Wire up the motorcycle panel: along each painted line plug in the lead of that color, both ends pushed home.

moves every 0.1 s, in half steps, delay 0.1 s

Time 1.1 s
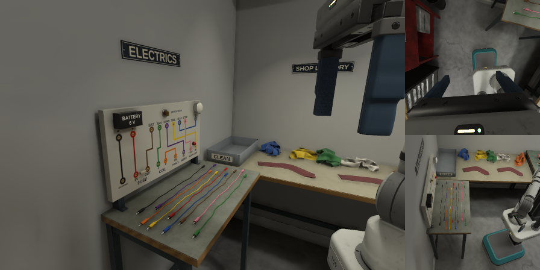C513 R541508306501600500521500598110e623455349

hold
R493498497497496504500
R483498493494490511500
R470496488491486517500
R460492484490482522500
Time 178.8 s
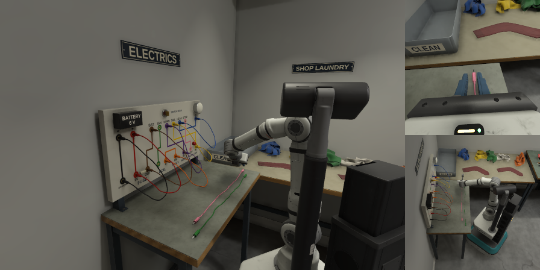C513 R562609532538563568587500451020e590531426

hold
hold
R506522509
R515544519500502500500
R515550519
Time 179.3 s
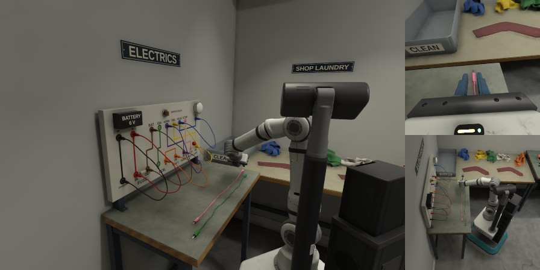C513 R563612534538563568587500450020e588531429

R508540510
R504528503
R500516502
R500506500
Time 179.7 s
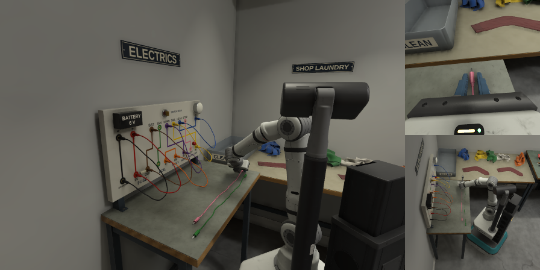C513 R565620536539563567586500450021e586532432

R500504500
hold
hold
R500504500498500500480
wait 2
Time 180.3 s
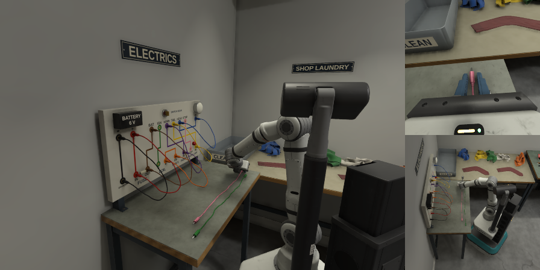C513 R565620536539563567587500450017e586532432

hold
hold
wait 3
R502484498500498500500
R501462494500494500500
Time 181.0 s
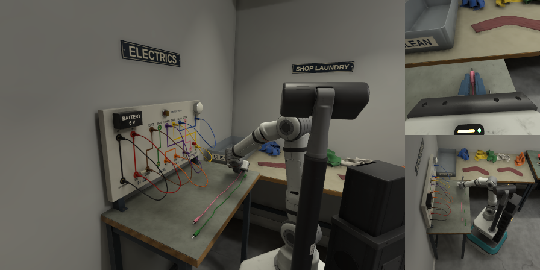C513 R565620536539563567587500450010e587532432

R492440486500482500500
R483432482500470500500
R479436480500466500500
R478444479500464500500
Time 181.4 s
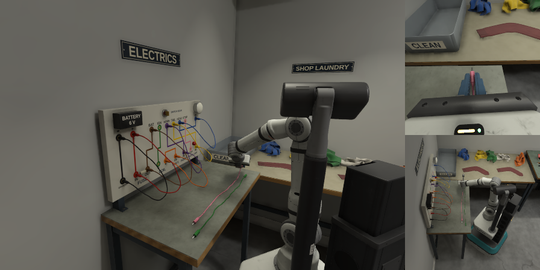C513 R563607533528563573593500464010e595530420

R475448481500462500500
R476448479500462500500
R475450481500464500500
R475450481500464500500
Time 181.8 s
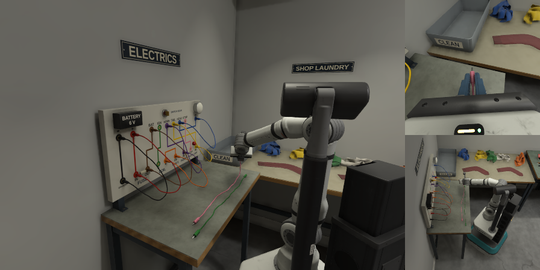C513 R557596529508563577600500490010e603531408

R477450481500462500500
R478448479500462500500
R477450481500462500500
R477452483500462500500
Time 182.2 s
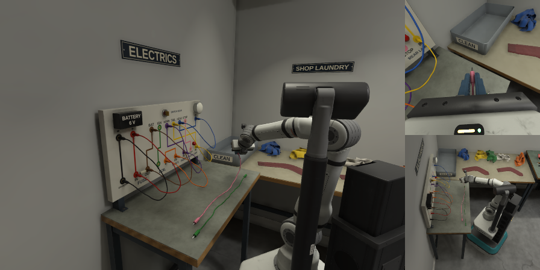C513 R552586525486563577598500517010e607532400

R476456485500464498500
R476458487500462498500
R476464489500462500500
R475468493500462500500
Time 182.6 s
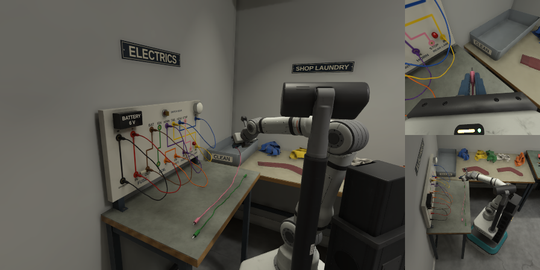C513 R547576522467563570590500543010e606533396

R472472499500462500500
R471476503500462500500
R470482508500462500500
R469488512500462500500
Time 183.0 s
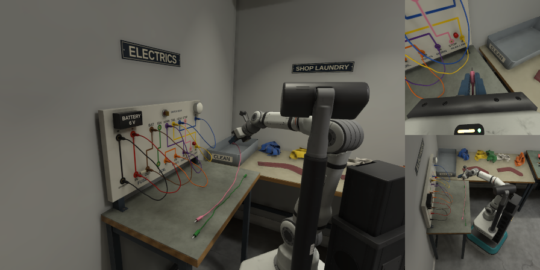C513 R542570522449563558575500566010e602532401

R468494518500462500500
R468496520500464500500
R474498517500472500500
R483498513502480500500
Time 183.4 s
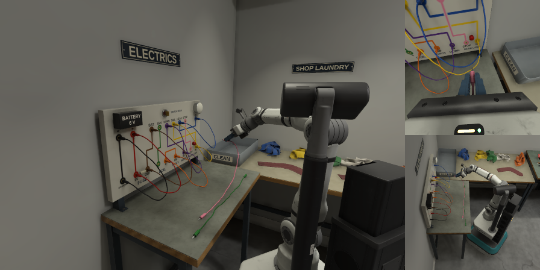C513 R535569526435563543555500583010e598530412

R493498505502490500500
R498500502
hold
hold
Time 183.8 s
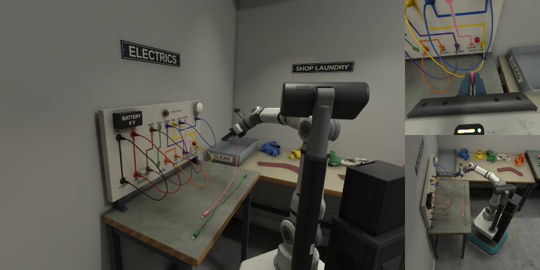C513 R533569527433563539550500587010e597530414

R481510513
R459518525
R438528537
R427530541
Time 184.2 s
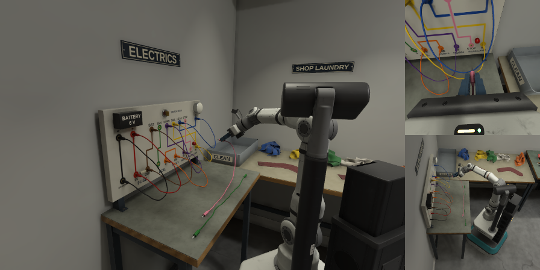C513 R528572530433563539550500587010e595530420

R420532546
R418532545
R420532546
R420536544
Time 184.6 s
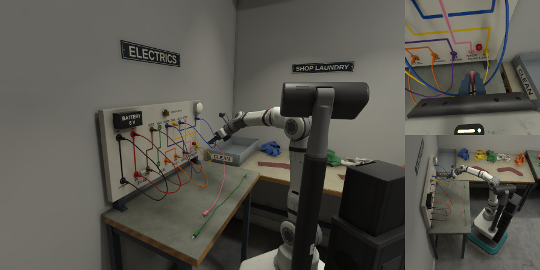C513 R511579539433563539550500587010e588532435

R427544541
R438550535
R463552521
R486548508
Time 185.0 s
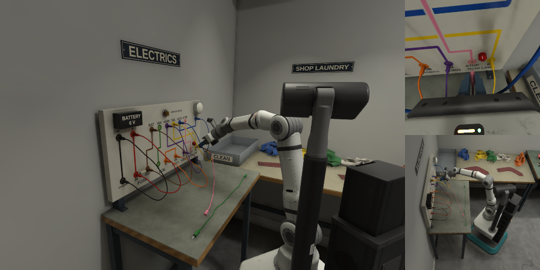C513 R497589548433563539550500587010e581535446

R500532500
R500520498
R500510500
hold
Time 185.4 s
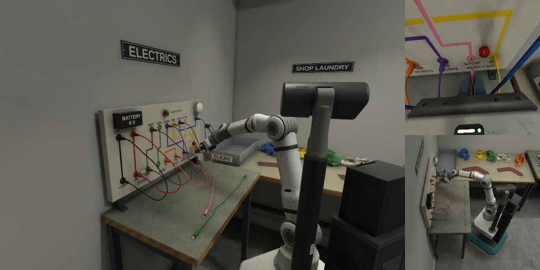C513 R496595548433563539550499587010e580536447

hold
hold
hold
R498486502
R495474505500500502500
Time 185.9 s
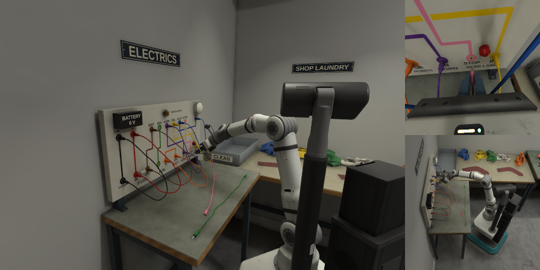C513 R496595548433563539550499587010e580536447

R488478508
R482490511
R479498512
R482498511
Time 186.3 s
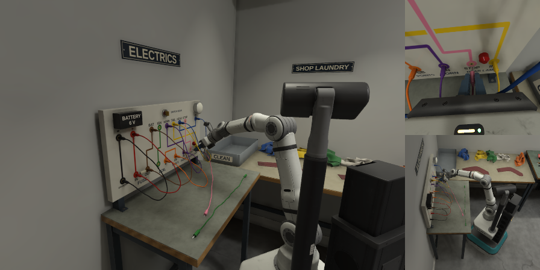C513 R493591550432563539550500587010e578537449

R482500511
R477502512
R477502514
R477502514
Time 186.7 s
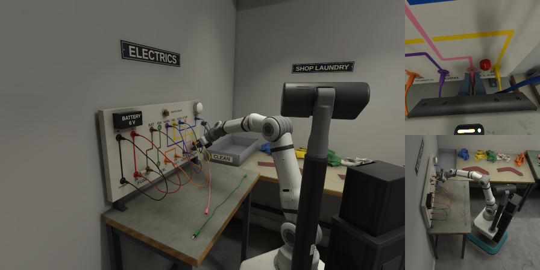C513 R490591552433563538550500587010e576538451

R477504514
hold
hold
R484504509
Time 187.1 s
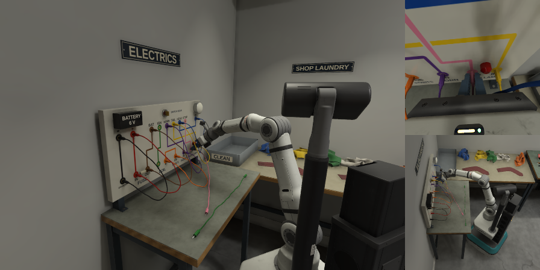C513 R489591552433564538550500587010e576538452

hold
R488502508502500502510
R495502503
R500504500
R507496495
R512490492
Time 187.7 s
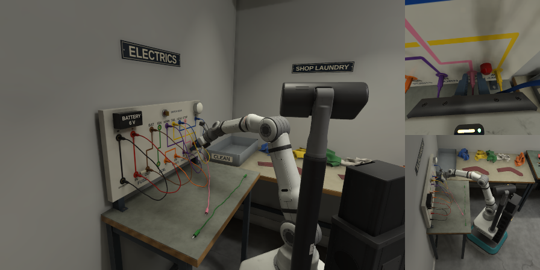C513 R489592553432563538549500587020e576538452

R525484487
R548476471500496500500
R572474455500492500500
R590478444500488500500
